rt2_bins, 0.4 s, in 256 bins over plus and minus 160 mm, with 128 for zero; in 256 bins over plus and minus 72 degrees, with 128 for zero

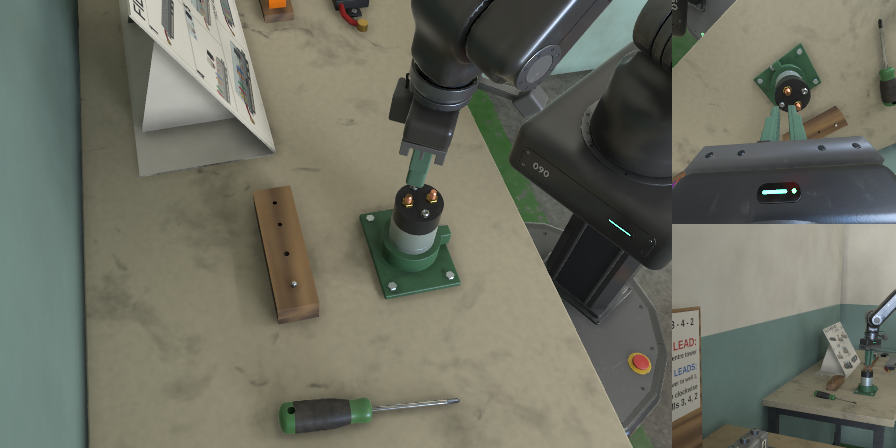R 382 -127 143, 5 -1 -100, 85 52 4, 12. Camera 803 160 731, -41 -41 -82, -74 67 4

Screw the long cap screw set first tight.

0 132 135 134 124 129 211 228
